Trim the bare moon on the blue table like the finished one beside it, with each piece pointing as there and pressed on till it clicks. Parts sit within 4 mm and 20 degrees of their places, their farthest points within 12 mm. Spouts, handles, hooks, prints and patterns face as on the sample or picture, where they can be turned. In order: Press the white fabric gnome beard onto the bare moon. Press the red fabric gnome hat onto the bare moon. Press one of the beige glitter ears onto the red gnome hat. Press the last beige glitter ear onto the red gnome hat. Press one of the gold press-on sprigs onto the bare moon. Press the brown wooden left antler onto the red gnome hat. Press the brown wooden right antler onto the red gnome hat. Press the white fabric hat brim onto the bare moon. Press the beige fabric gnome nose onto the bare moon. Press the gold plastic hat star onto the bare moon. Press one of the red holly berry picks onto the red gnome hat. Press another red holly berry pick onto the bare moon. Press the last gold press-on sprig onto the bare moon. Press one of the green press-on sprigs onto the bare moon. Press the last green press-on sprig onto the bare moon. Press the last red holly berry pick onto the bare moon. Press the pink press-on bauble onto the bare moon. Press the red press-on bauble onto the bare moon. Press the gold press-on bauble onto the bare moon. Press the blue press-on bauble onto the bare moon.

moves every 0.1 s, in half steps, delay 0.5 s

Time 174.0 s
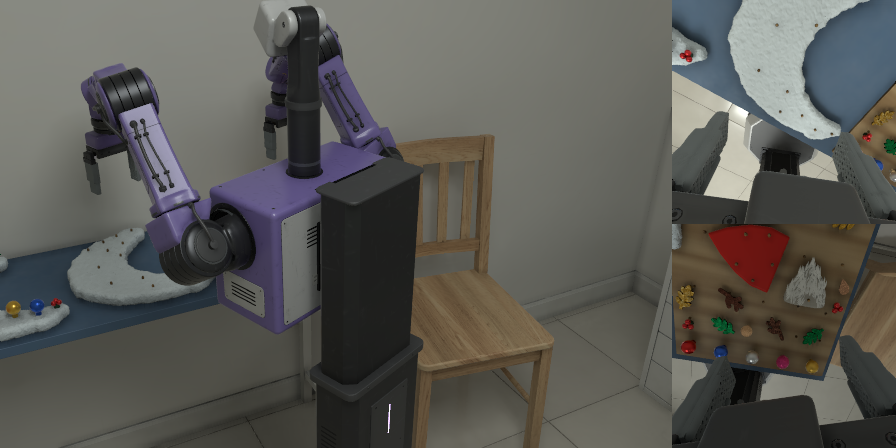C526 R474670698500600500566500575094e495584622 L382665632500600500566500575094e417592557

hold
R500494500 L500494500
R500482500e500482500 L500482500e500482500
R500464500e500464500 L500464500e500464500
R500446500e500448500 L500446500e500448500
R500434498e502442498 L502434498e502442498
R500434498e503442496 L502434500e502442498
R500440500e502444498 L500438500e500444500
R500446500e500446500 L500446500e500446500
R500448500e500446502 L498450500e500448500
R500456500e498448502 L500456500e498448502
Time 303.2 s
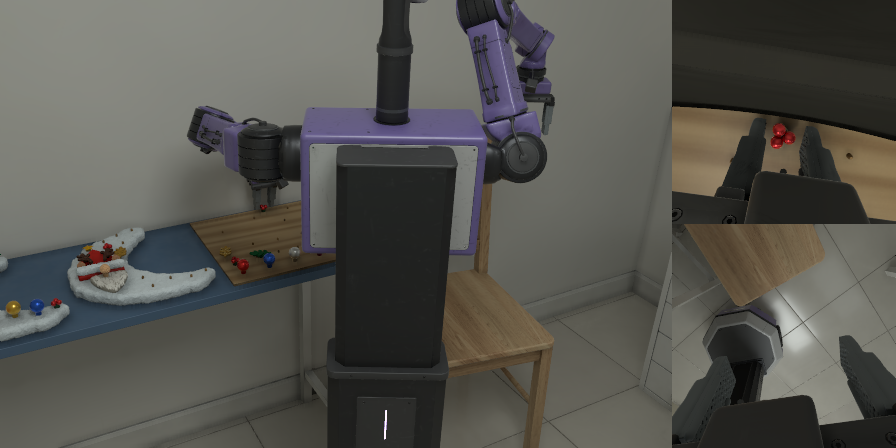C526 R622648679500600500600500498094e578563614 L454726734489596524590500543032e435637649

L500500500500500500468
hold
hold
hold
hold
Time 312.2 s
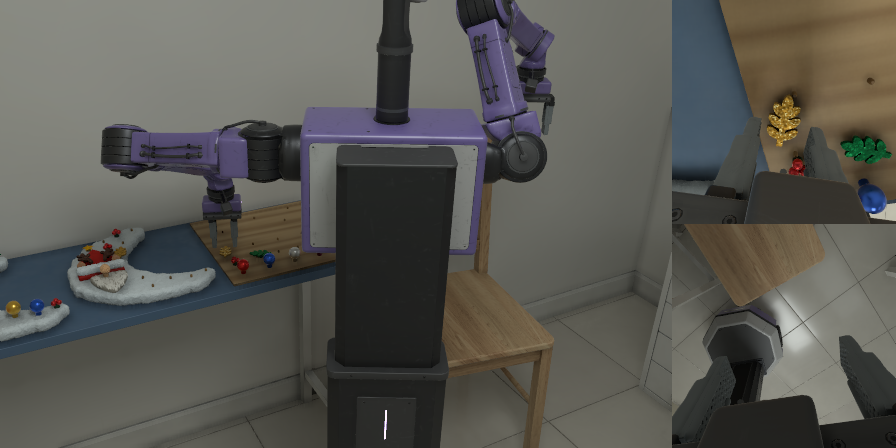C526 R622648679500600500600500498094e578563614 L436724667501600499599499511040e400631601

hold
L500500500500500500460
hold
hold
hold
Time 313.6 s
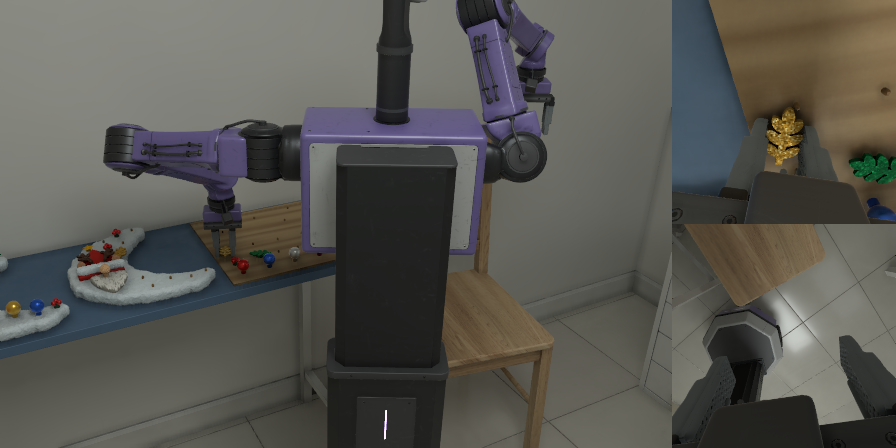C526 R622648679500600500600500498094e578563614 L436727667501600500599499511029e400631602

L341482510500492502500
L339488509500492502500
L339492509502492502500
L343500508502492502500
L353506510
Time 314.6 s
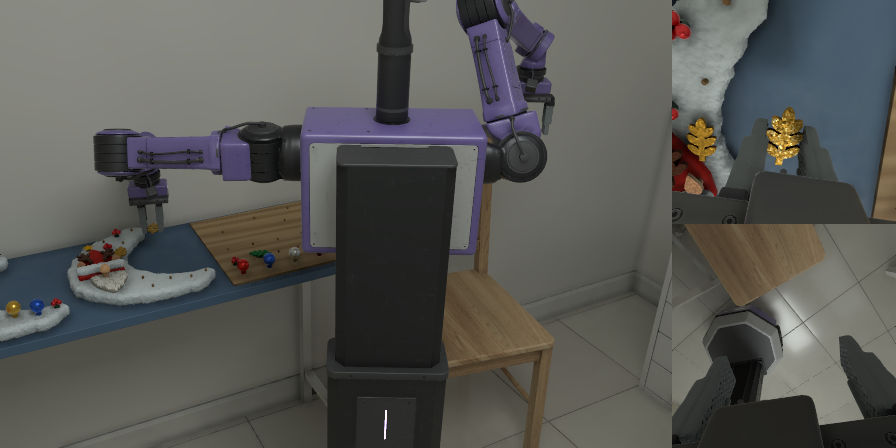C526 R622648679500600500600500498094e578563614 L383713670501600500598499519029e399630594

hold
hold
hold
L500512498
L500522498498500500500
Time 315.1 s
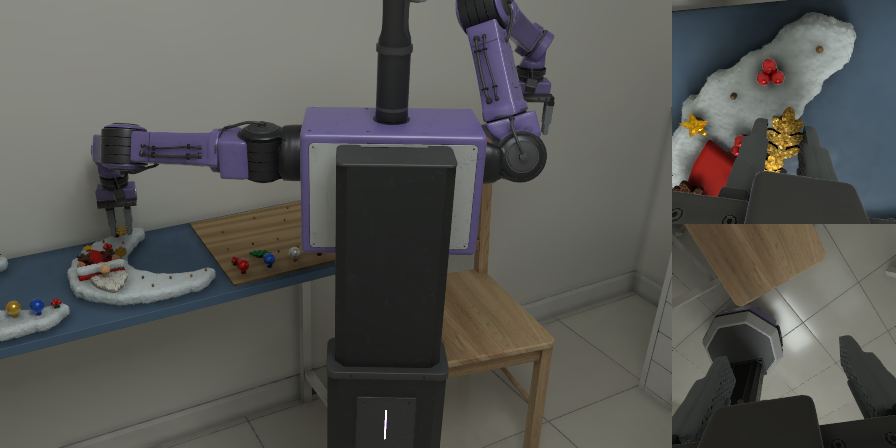C526 R622648679500600500600500498094e578563614 L368716672500600500598500520029e400630600

L500530498
L502528500
L502524500
L500518498
hold
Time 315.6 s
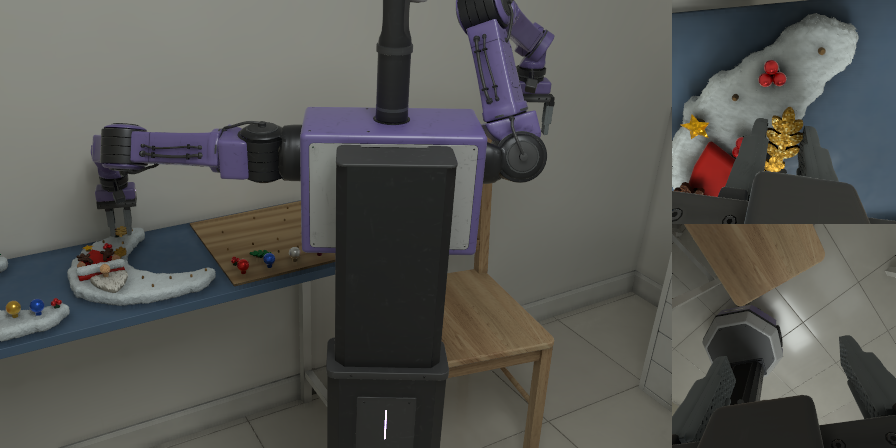C526 R622648679500600500600500498094e578563614 L368717671500600501598500521029e400630601

L500504500
hold
hold
L500512500
L500522500
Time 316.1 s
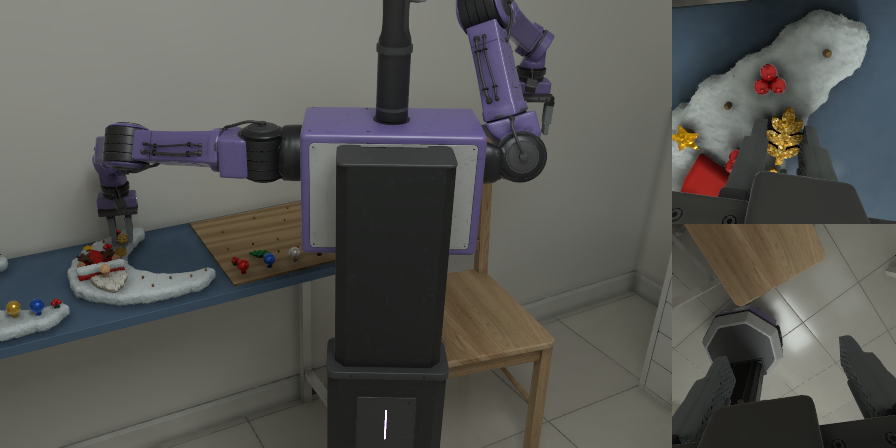C526 R622648679500600500600500498094e578563614 L368722671500600500598500521029e400631603

L500522500
hold
L500520498
hold
hold
hold
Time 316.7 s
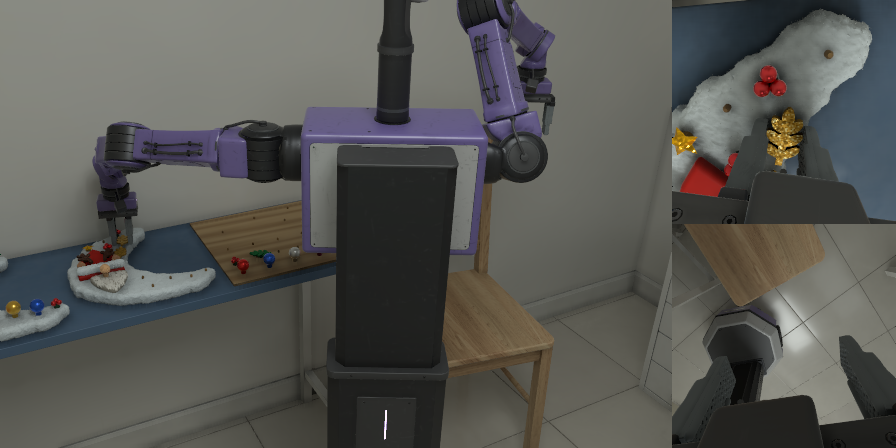C526 R622648679500600500600500498094e578563614 L368723671500600500598500521029e401631604

L500510498
L500502498
L500500498
L502500498498500498510
L502500500500500500509
hold
L500498500500498500500
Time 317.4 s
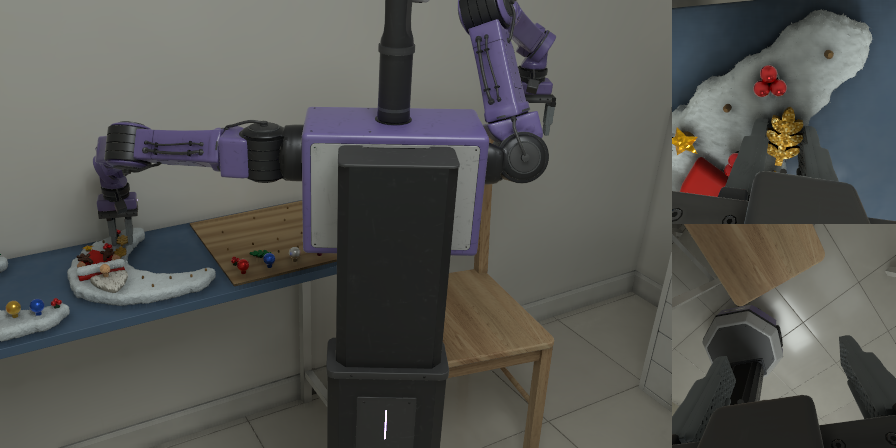C526 R622649679500600500600500498094e578563614 L368723671499600501598501520029e401631603

L500494500
L500474500
L510452500500498500500
L553442496502488500500
L602448494504474501500
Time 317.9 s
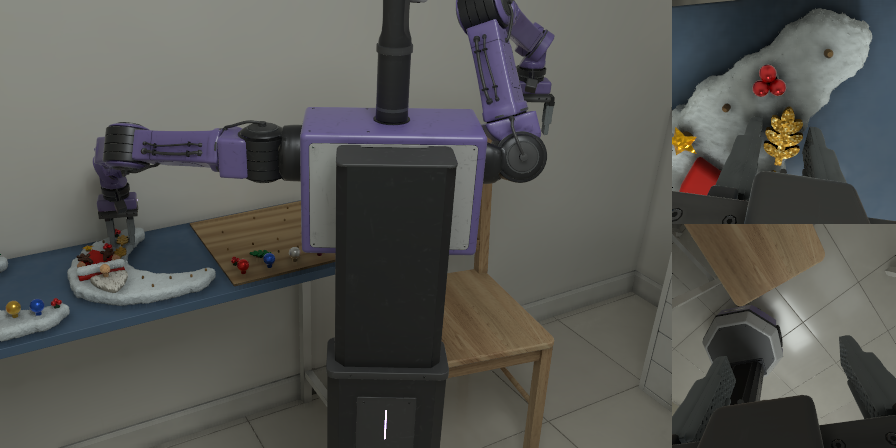C526 R622648679500600500600500498094e578563614 L368723671500600500598500520038e400631603

L645464490506458501500
L667478491506448501508
L675490491508440503500
L677498491508434503500
L676504489507432505500
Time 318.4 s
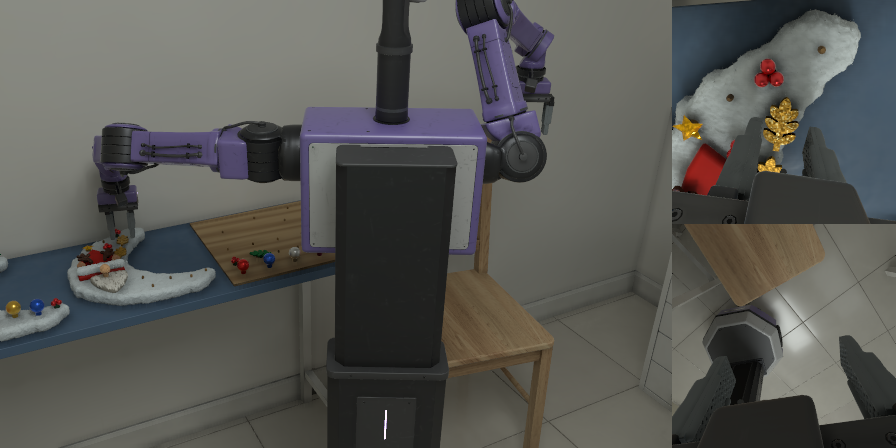C526 R622648679500600500600500498094e578563614 L372716671500600500597500524038e399630596

L676508487508430503500
L676512487507434505500
L676514489505436505500
L672518488505444505500
L664524487503452505500e526502617
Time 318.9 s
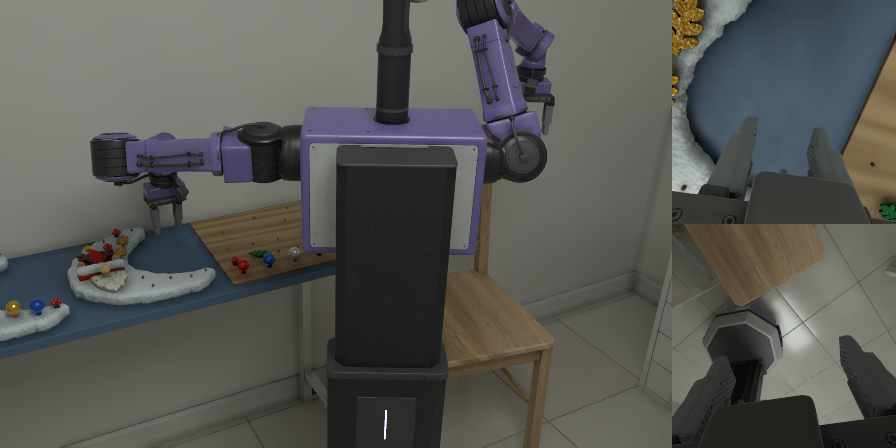C526 R622648679500600500600500498094e578563614 L406712669496600505580500560046e399630588

L635528489502468502500
L602528492502482500500
L557520495
L527512498
hold
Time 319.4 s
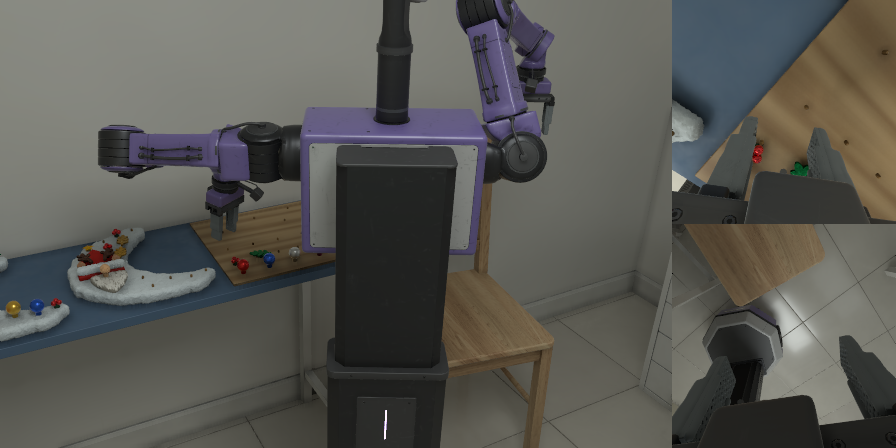C526 R622648679500600500600500498094e577563614 L442715667488599506546500589046e401629604

hold
hold
hold
hold
L500512500
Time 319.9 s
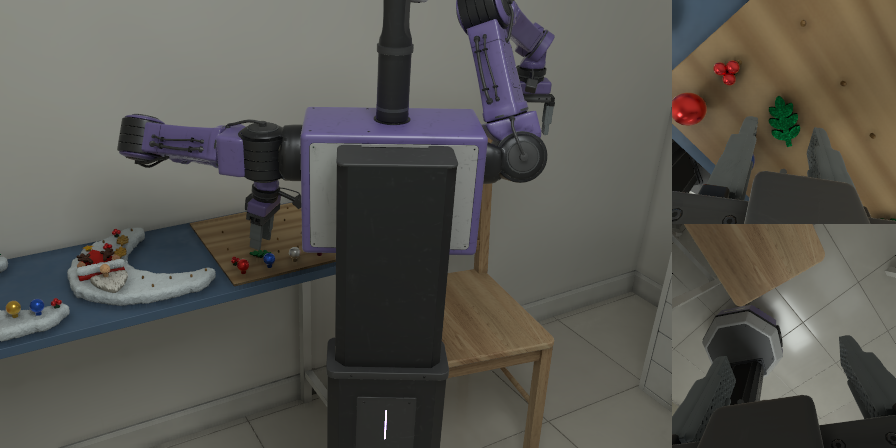C526 R622648679500600500600500498094e578563614 L459719665487599506536499593046e405631616

L500526502498498502500
L500540500
L500544502
L500538500
L500526500
L500514498
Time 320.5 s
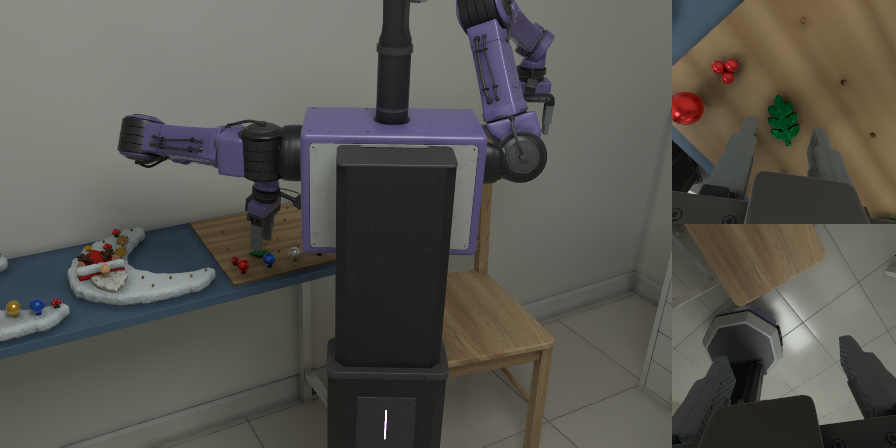C526 R622648679500600500600500498094e578563614 L459721665487599506536499593046e405631617

hold
hold
hold
L500500500500502500460
L500500500500500500460
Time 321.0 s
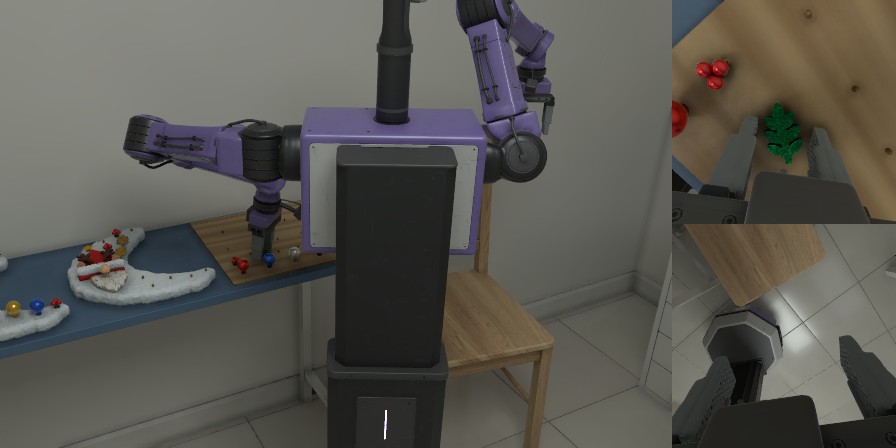C526 R622648679500600500600500498094e578563614 L459728665486599505535500594046e407633620

L500500500500500500460
hold
hold
hold
hold
hold
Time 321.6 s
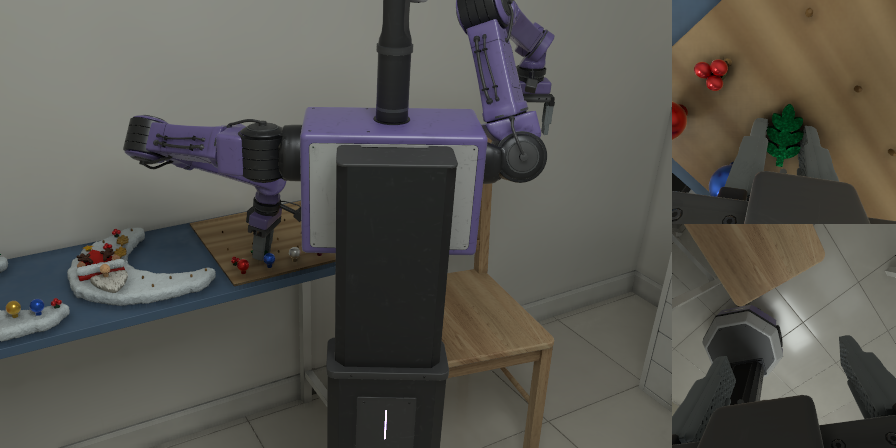C526 R622648679500600500600500498094e578563614 L459728665486599505535500593029e407633620

L498474500
L490450500500504500500
L449434504500518500500
L402440505500534500500
L359454509500552500500
L337468509500564500500
L328478510500576502500
L328484512500584502500
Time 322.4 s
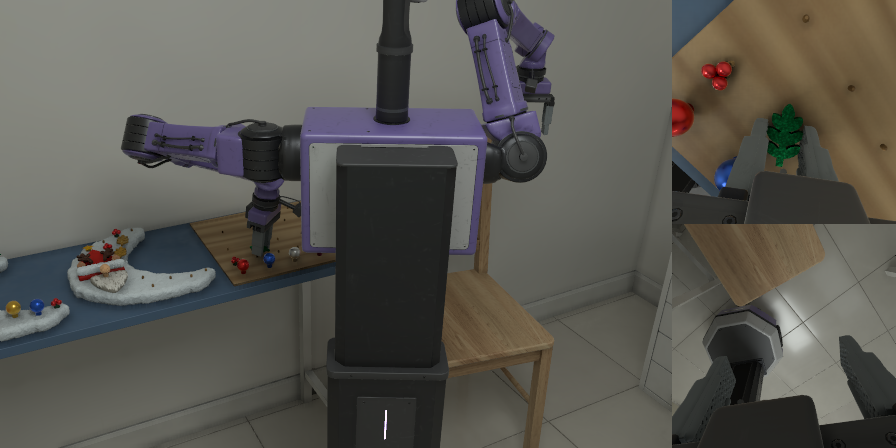C526 R622648679500600500600500498094e578563614 L457722666487599505538500593029e405631616

L328486512502590502500e496502422
L328488512502592502500
L328492510502592502500
L328494510502590500500
L328496510502586500500
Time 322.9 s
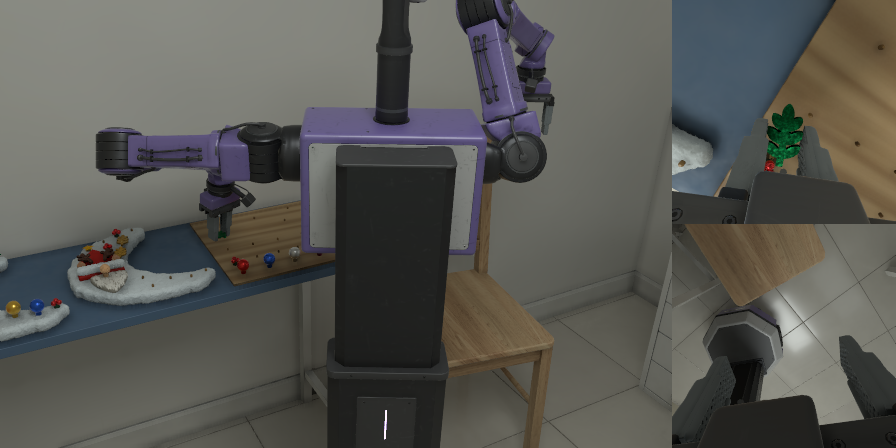C526 R622648679500600500600500498094e578563614 L425715668491599511575500566029e399630590

L328498510502580500500
L333504509500572502500
L339508507500560502500
L367514508499540504500
L400516507501522504500
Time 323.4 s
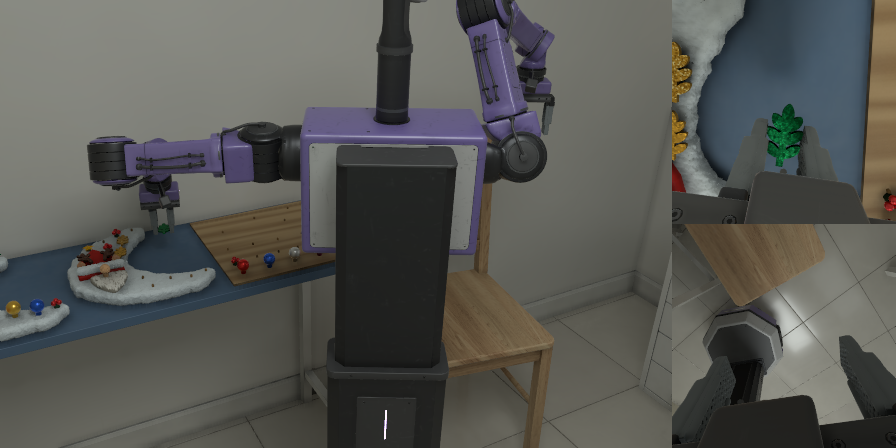C526 R622648679500600500600500498094e578563614 L389713670500599515600499509029e399631584

L443514505
hold
L494502501
hold
hold
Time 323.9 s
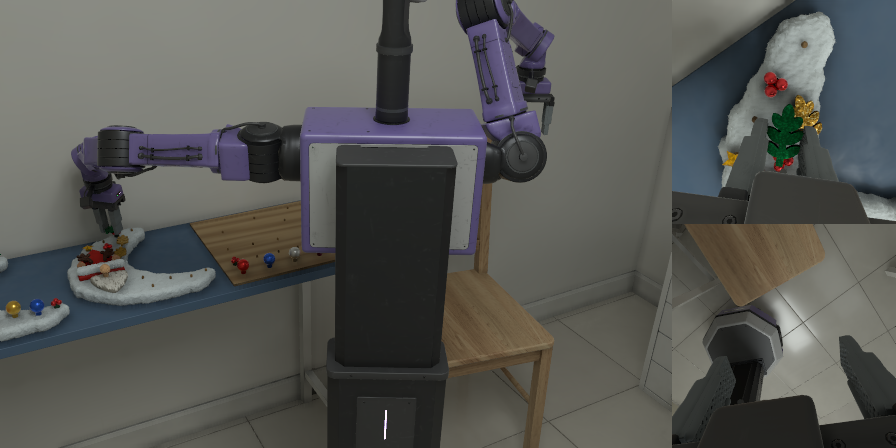C526 R622648679500600500600500498094e578563614 L358715672506599514596499471029e400630600

hold
L502514502500504500500
L502526502500506500500
L502532502498506500500
L502528502
L500522500
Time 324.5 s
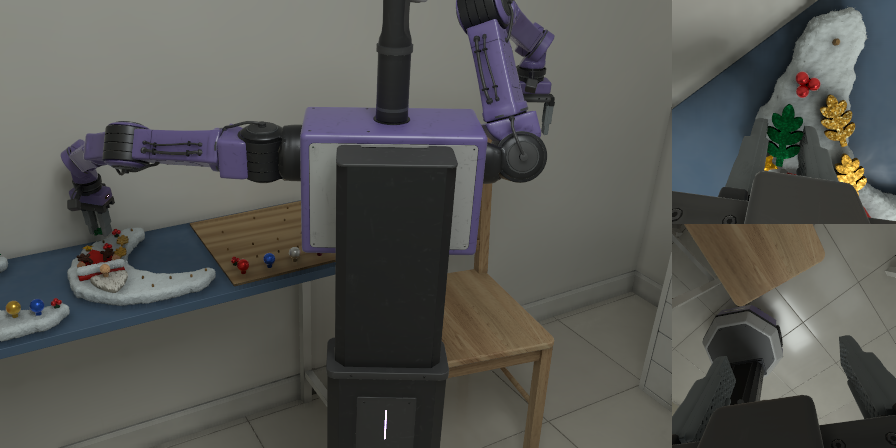C526 R622648679500600500600500498094e578563614 L355716672504599514595500469029e400630603

L500518498
L500512498
hold
hold
hold
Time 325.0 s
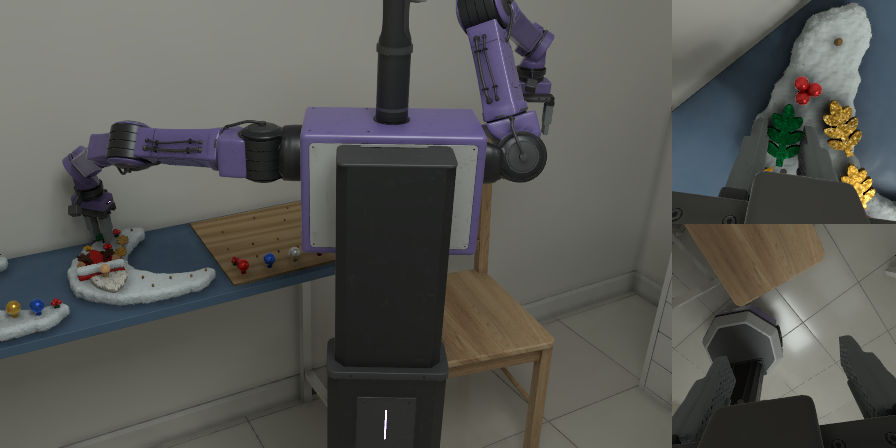C526 R622648679500600500600500498094e578563614 L355721673505599513594500466029e402632607

L500514500
L500524500
L500524500
hold
hold
hold
